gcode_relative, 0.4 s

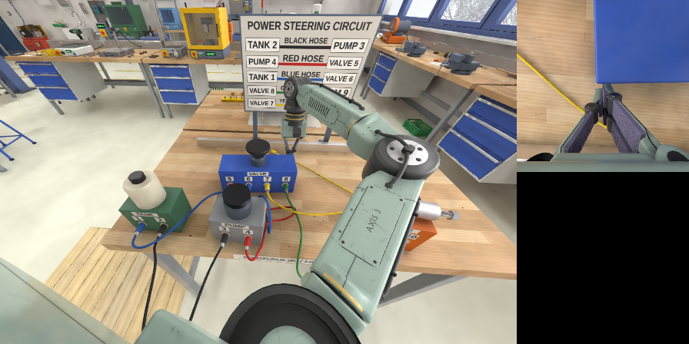R 760 113 70, -22 -8 -97, -35 94 0, 0. Base. Head 22 44. Camera 234 32 498, 67 27 -70, 38 -93 0

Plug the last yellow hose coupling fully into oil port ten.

G91 G1 X-6.7 Y-5.8 Z0.1 A0.2 B-0.1 C-2.3 S0.0
